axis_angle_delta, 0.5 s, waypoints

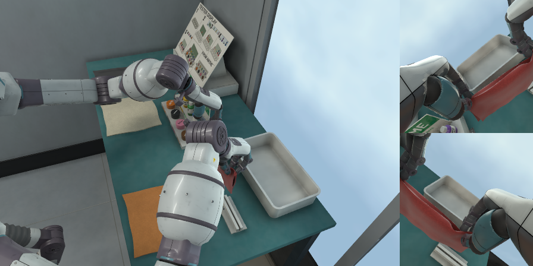R 788 -160 214, -1 0 -100, 99 16 -1, 5, tips 19 49 152, 31 72 155, 6 77 153. L 785 37 232, 0 0 -100, -99 14 0, 0, tips 23 -55 150, 29 -72 154, 6 -67 154. Base. Camera 457 -675 968, 28 65 -70, 93 -36 4

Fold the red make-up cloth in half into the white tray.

right position: 6.3 -3.0 -0.4; rotation: -0.01 -1.00 -0.04 0.4; gripper: 0.0; thumb: 0.5 2.5 -1.0; index: -0.2 -1.8 -0.8; middle: 0.0 -0.6 -0.2
left position: 6.2 -3.0 0.3; rotation: -0.35 -0.93 0.10 0.5; thumb: 0.1 -1.8 -0.8; index: 0.0 1.6 -0.7; middle: 0.1 0.9 -0.5
base: 0.0 0.0 0.0
